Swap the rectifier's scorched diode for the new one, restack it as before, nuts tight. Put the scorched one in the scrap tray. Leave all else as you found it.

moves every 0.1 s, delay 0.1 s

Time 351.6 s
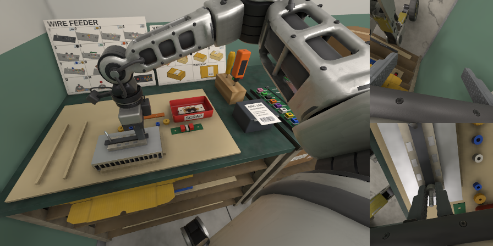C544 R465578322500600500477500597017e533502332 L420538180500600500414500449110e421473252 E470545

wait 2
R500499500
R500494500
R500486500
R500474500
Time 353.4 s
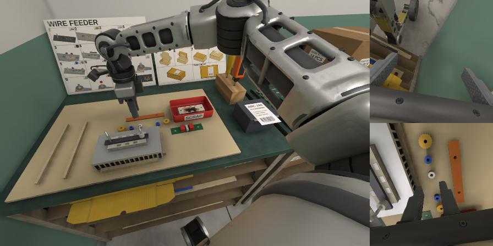C544 R455580346500600500477500597028e524511332 L420538180500600500414500449110e421473251 E470545

R500520500
R500509500
hold
hold
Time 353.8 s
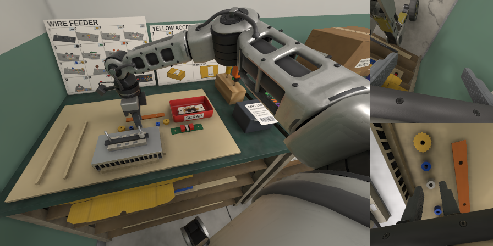C544 R455587346500600500477500597028e523514333 L420538180500600500414500449110e421473251 E470545

hold
R500506500
R500512500
R500514500
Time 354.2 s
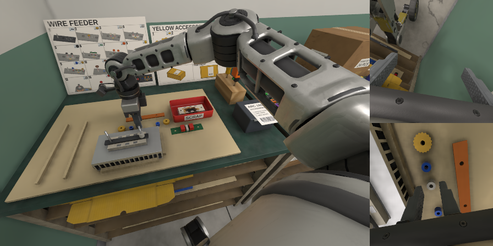C544 R455589346500600500477500597028e523514333 L420538180500600500414500449110e421473252 E470545

R500512500
R500508500
hold
hold
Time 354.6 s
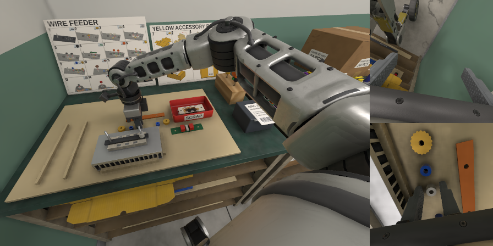C544 R455593346500600500478500597028e523517333 L420538180500600500414500449110e421473251 E470545

R500499500500500500472
hold
hold
hold
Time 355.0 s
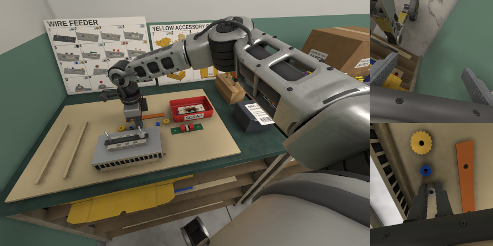C544 R455593346500600500477500597015e523517333 L420538180500600500414500449110e421473251 E470545

R500499500
R500494500
R500486500
R500472500e502483498
R499460500
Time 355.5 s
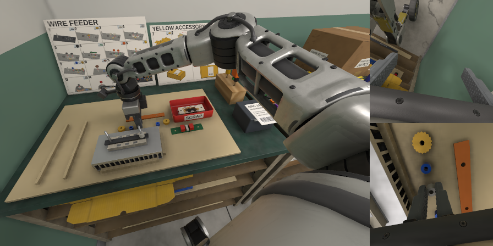C544 R455589346500600500478500597015e523515333 L420538180500600500414500449110e421473251 E470545

R499451497
R497449492
R492456481
R486467470
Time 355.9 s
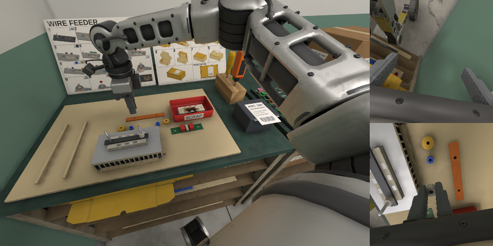C544 R453566342500600500478500597015e524503330 L420538180500600500414500449110e421473252 E470545

R482482459
R480493453
R481499456
R483501463e482493489
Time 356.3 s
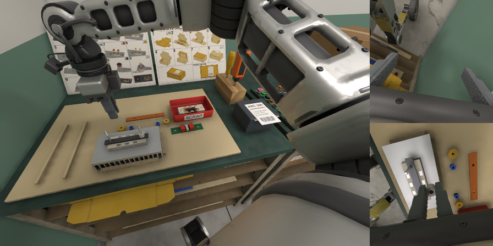C544 R446561326500600500477500597015e519499327 L420538180500600500414500449110e421473252 E470545

R489504476
R495507489
R499506497
R500503499
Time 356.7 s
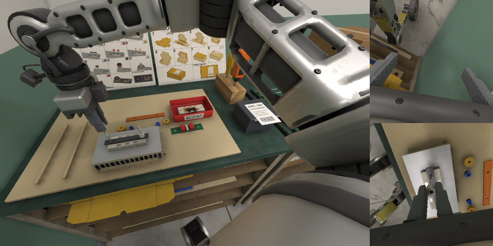C544 R442563317500600500478500597015e513498324 L420538180500600500414500449110e421473252 E470545

hold
hold
R500502501
R500505500
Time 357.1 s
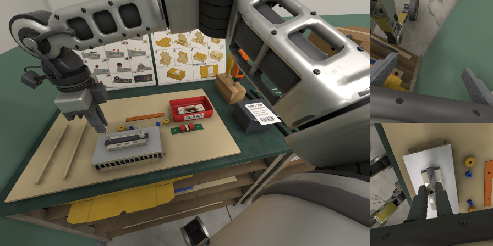C544 R442564317500600500478500597015e513498324 L420538180500600500414500449110e421473252 E470545

R500508500
R500509500
R500510500
R500510500
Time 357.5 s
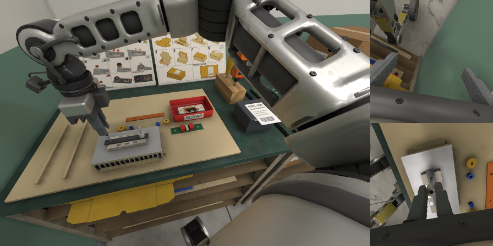C544 R442567317500600500478500597015e513499324 L420538180500600500414500449110e421473252 E470545

R500510500
R500509500
R500506500
hold
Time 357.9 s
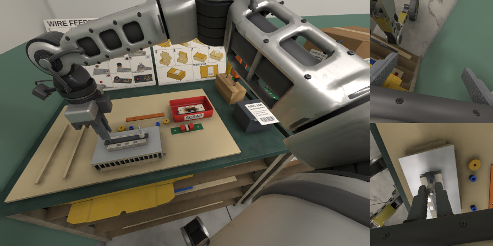C544 R442571317500600500477500597015e513501325 L420538180500600500414500449110e421473251 E470545

hold
hold
R500507500
R500513500
R500516500
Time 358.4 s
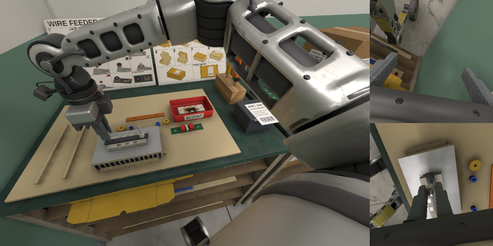C544 R442572317500600500478500597015e512502325 L420538180500600500414500449110e421473252 E470545

R500513500
R500508500
R500502500500500500513
hold
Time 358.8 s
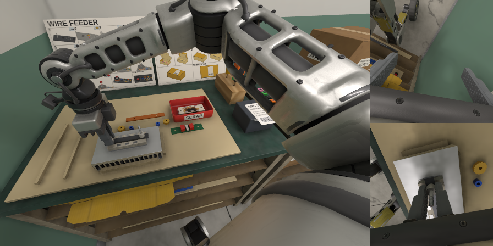C544 R442578317500600500477500597015e512505326 L420538180500600500414500449110e421473252 E470545

hold
hold
R500499500
R500494500
R500487500
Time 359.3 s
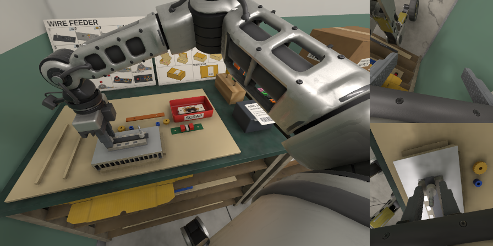C544 R442578317500600500478500597028e512505326 L420538180500600500414500449110e421473252 E470545

R500476500
R501467501500500500505
R502467505
R504474512
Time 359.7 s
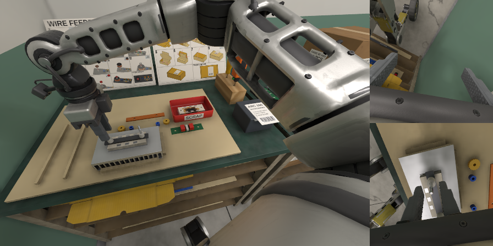C544 R443568317500600500478500597033e513500325 L420538180500600500414500449110e421473251 E470545

R507485524
R511494536
R514499545
R516500549
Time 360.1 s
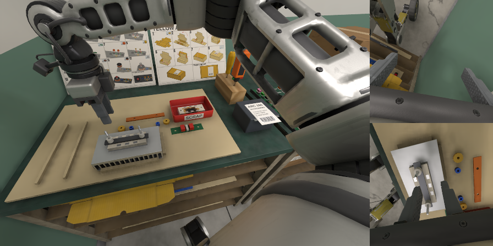C544 R446561329500600500477500597033e519499327 L420538180500600500414500449110e421473252 E470545

R516501549
R516502548
R515509546
R513519541e501512504
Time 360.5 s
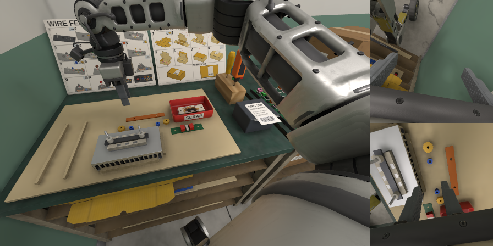C544 R452561348500600500477500597033e522503330 L420538180500600500414500449110e421473251 E470545

R510532529
R505541518
R502545508
R501541502
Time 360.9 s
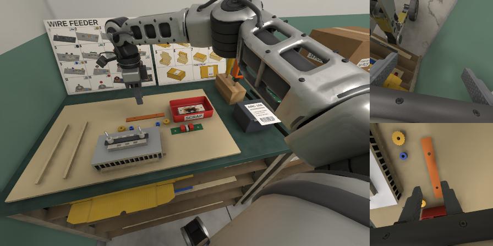C544 R457576361500600500478501597033e521513332 L420538180500600500414500449110e421473251 E470545

R500529499
R500517500
R499508500
hold
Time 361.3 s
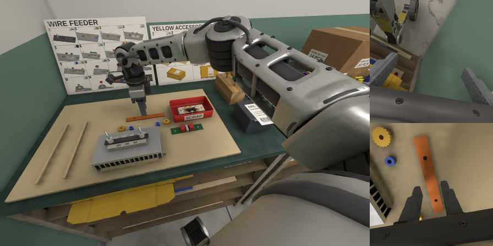C544 R457587361500600500477500597033e521517332 L420538180500600500414500449110e421473251 E470545

hold
hold
R500506500
R500513500
R500517500
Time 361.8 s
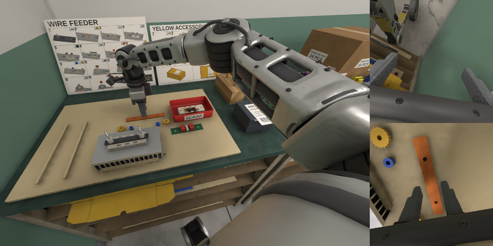C544 R457588361500600500477500597033e521518333 L420538180500600500414500449110e421473252 E470545

R500514500
R501508500
hold
hold
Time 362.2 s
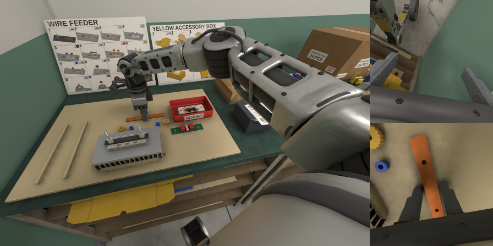C544 R457594361500600500477500597033e520521333 L420538180500600500414500449110e421473251 E470545

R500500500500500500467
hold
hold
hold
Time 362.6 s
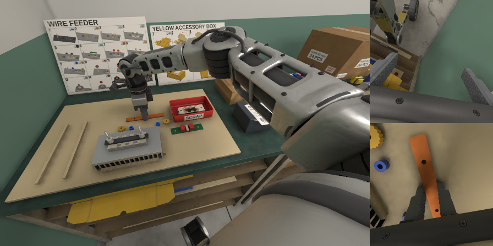C544 R457594361500600500477500597021e520521333 L420538180500600500414500449110e421473251 E470545

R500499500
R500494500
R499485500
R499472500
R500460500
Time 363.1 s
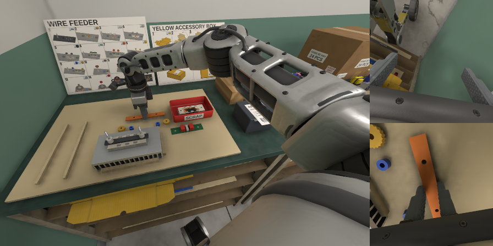C544 R457591361500600500477500597021e521519333 L420538180500600500414500449110e421473251 E470545

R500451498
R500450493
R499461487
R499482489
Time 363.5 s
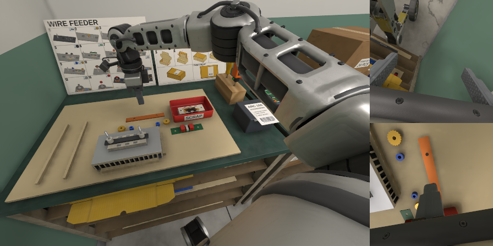C544 R457570360500600500478500597000e523508332 L420538180500600500414500449110e421473252 E470545

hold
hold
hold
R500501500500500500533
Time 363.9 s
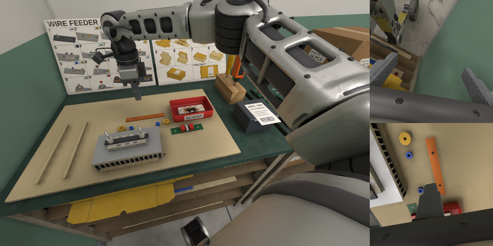C544 R456568357500600500478500597000e523507331 L420538180500600500414500449110e421473251 E470545

R500505501
R500511502
R500521504
R500530506
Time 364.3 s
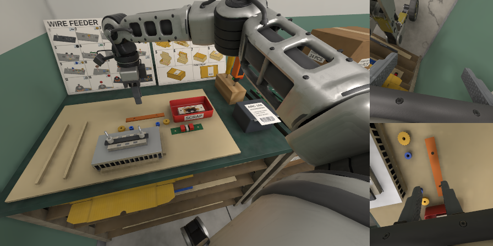C544 R456570358500600500478500597033e523508332 L420538180500600500414500449110e421473252 E470545

R501535507
R501533506
R500525504
R500515503
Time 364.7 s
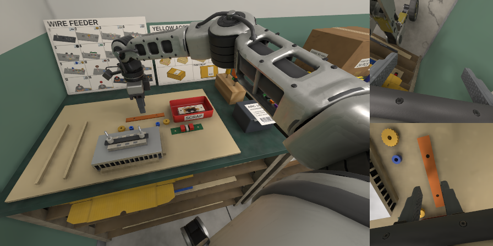C544 R457583360500600500478500597033e522516333 L420538180500600500414500449110e421473251 E470545

R500507502
hold
hold
hold
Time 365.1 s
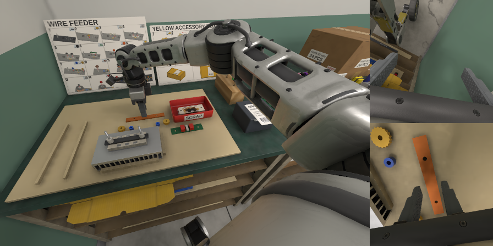C544 R457587361500600500477500597033e521518333 L420538180500600500414500449110e421473251 E470545

R500506500
R500513500
R500516500
R500514500
R500509499
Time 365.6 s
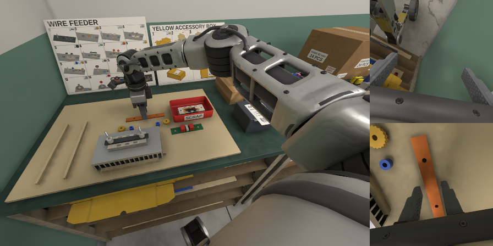C544 R457592361500600500478500597033e521520333 L420538180500600500414500449110e421473251 E470545

R500503500
hold
R500500500500500500467
hold
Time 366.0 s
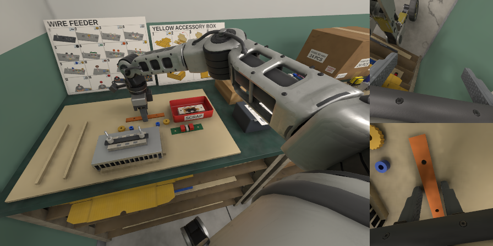C544 R457594361500600500478500597025e520521333 L420538180500600500414500449110e421473251 E470545

hold
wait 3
R500493500
R500485500
R500471501
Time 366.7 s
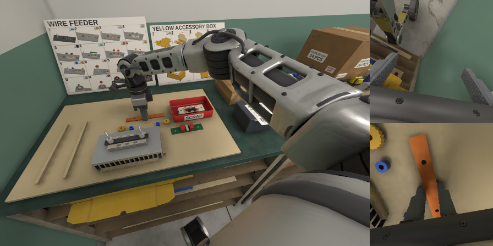C544 R457593361500600500477500597021e521521333 L420538180500600500414500449110e421473251 E470545

R500460500
R500451497
R499449493
R498455482
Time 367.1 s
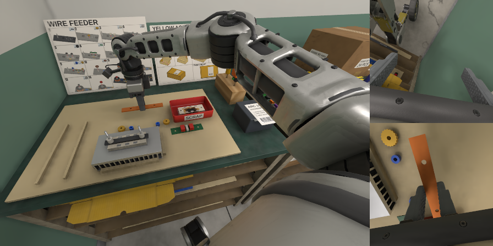C544 R457578361500600500478500597021e522513332 L420538180500600500414500449110e421473251 E470545

R497466469e507473495
R497480457e508478496
R497491449
R496498446
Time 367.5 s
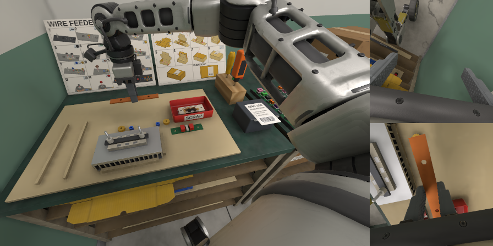C544 R456563349500600500478500597021e525503331 L420538180500600500414500449110e421473252 E470545

R496499447
R496500453
R497501461
R498504476
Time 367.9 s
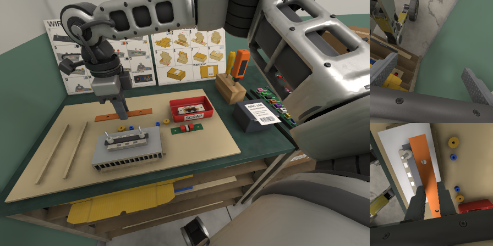C544 R454562325500600500478500597021e525498329 L420538180500600500414500449110e421473252 E470545

R499507488
R500506496
hold
hold
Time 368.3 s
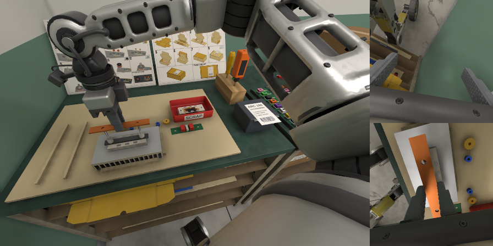C544 R453564320500600500478500597021e524499329 L420538180500600500414500449110e421473251 E470545

R500502500
R500505500
R500507500
R500508500
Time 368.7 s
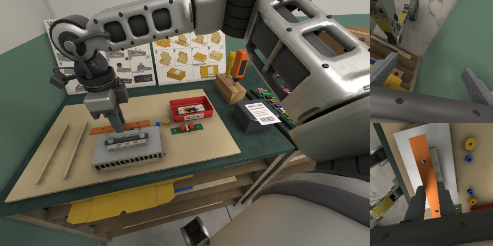C544 R453566320500600500478500597021e524499329 L420538180500600500414500449110e421473251 E470545

R500509500
R500510500
R500510500
R500509500
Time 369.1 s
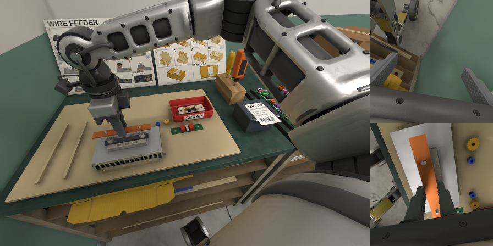C544 R453570320500600500478500597021e524501330 L420538180500600500414500449110e421473251 E470545

R500506500
hold
hold
hold
R500502500
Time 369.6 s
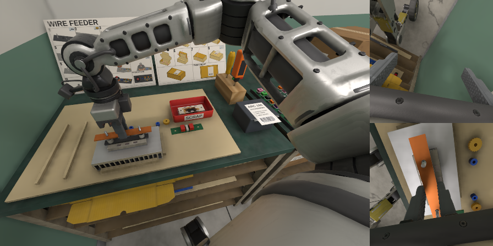C544 R453572320500600500477500597021e523502330 L420538180500600500414500449110e421473251 E470545

R500505500
R500507500
R500506500
hold
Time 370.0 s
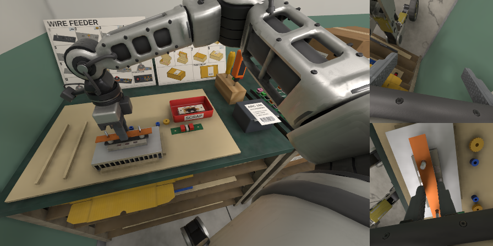C544 R453574320500600500477500597021e523503330 L420538180500600500414500449110e421473251 E470545

R500501500500500500512
hold
hold
hold
